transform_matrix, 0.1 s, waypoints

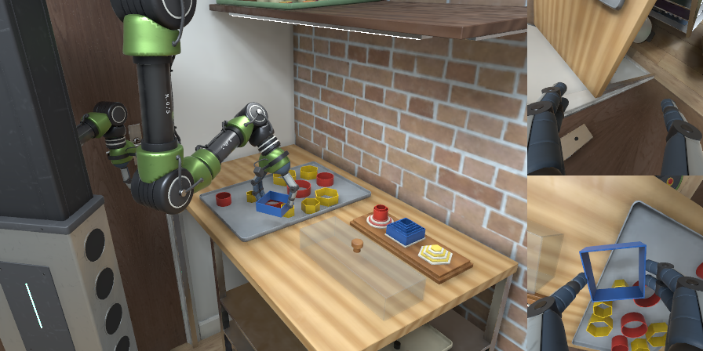R 332 -383 101, 0 1 -100, 31 95 1, 75, tips 0 -46 145, 12 47 146, -12 47 146. L 457 79 99, 53 -27 -80, -76 26 -60, 126, tips 0 75 145, 12 -74 147, -12 -74 147. Base. Camera -713 -603 682, 88 21 -43, 21 -98 -4
right matrix: -0.951 0.308 0.000 0.332 0.308 0.951 0.011 -0.383 0.003 0.011 -1.000 0.101; gripper: 0.075; thumb: 0.000 -0.046 0.145; index: 0.012 0.047 0.146; middle: -0.012 0.047 0.146
left matrix: -0.375 -0.758 0.534 0.457 -0.925 0.265 -0.274 0.079 0.066 -0.596 -0.800 0.099; gripper: 0.126; thumb: 0.000 0.075 0.145; index: 0.012 -0.074 0.147; middle: -0.012 -0.074 0.147
base: 0.000 0.000 0.000

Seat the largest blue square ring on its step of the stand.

right matrix: -0.896 0.445 0.000 0.326 0.445 0.896 0.003 -0.481 0.001 0.003 -1.000 0.109; gripper: 0.061; thumb: 0.000 -0.036 0.144; index: 0.012 0.038 0.146; middle: -0.012 0.038 0.146
left matrix: -0.370 -0.760 0.535 0.457 -0.927 0.262 -0.269 0.079 0.064 -0.595 -0.801 0.100
